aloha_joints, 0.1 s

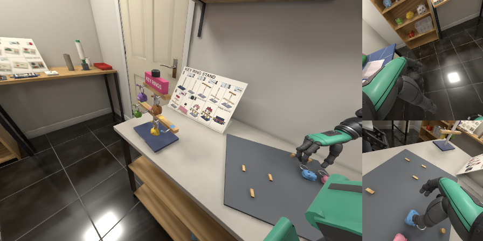R joints 100 114 -88 58 126 -111 -91, 158 -665 894, -23 19 -95, 68 74 -1, 58, tips 15 10 124, 24 83 125, 6 83 125, -10 40 66, -21 39 60. L joints 96 141 -39 127 115 -85 35, 253 462 1118, 11 -17 -98, -82 -57 1, 96, tips 15 12 123, 21 -106 124, 4 -106 125, -13 -107 122, -28 -104 102. Torso joints 161. Base. Head -31 23. Camera 184 -48 1220, 68 -47 -56, -50 -86 12
[1.670, 2.463, -0.676, 2.208, 2.015, -1.476, 0.610, 1.00, 0.015, 0.012, 0.123, 0.021, -0.106, 0.124, 0.004, -0.106, 0.125, -0.013, -0.107, 0.122, -0.028, -0.104, 0.102, 1.740, 1.995, -1.530, 1.016, 2.196, -1.945, -1.588, 0.60, 0.015, 0.010, 0.124, 0.024, 0.083, 0.125, 0.006, 0.083, 0.125, -0.010, 0.040, 0.066, -0.021, 0.039, 0.060, 0.161, 0.000, 0.000, 0.000, -0.541, 0.396]

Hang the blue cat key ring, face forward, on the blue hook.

[1.670, 2.463, -0.676, 2.208, 2.014, -1.476, 0.610, 1.00, 0.015, 0.012, 0.123, 0.021, -0.106, 0.124, 0.004, -0.106, 0.125, -0.013, -0.107, 0.122, -0.028, -0.104, 0.102, 1.733, 1.922, -1.533, 0.815, 2.168, -1.987, -1.707, 0.60, 0.015, 0.010, 0.124, 0.023, 0.084, 0.125, 0.006, 0.082, 0.125, -0.010, 0.040, 0.065, -0.021, 0.039, 0.059, 0.161, 0.000, 0.000, 0.000, -0.541, 0.397]
